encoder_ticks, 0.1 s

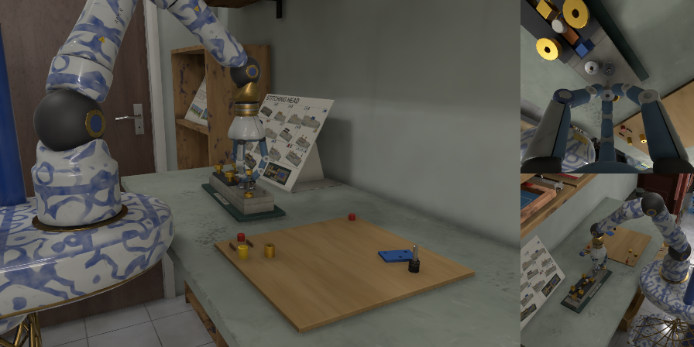R joints -45 27 -31 113 20 45 76, 453 141 98, 0 0 -100, 28 -96 0, 16, tips 0 -15 146, 14 8 146, -15 8 146. Torso joints 588. Base. Camera 39 -784 351, 42 87 -24, 90 -44 -1
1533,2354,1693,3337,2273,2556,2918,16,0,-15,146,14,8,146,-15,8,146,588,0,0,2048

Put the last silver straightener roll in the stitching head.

1538,2361,1698,3339,2279,2551,2912,2,0,-5,142,1,1,139,-2,1,139,588,0,0,2048
